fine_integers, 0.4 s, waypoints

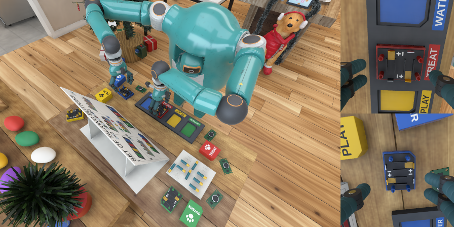R 380 -243 76, 0 1 -100, -100 7 0, 71, tips 0 -45 146, 12 44 147, -12 44 147. L 357 -1 60, 0 -2 -100, -100 0 0, 83, tips 0 51 146, 12 -49 147, -12 -48 146. Base. Camera 741 319 711, -48 -32 -82, -60 80 4
37954,-24263,7599,-21321,22970,47,7136,0,-4469,14566,1152,4378,14670,-1152,4378,14670,35685,-86,5980,22083,-22143,135,8257,0,5118,14554,1152,-4851,14676,-1151,-4846,14648,0,0,0

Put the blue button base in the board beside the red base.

37978,-24252,6513,-21306,22956,12,7184,0,-4551,14562,1151,4446,14670,-1152,4447,14670,40629,5889,11777,22079,-22139,101,7346,0,4526,14554,1151,-4495,14676,-1152,-4489,14648,-4,-1,1
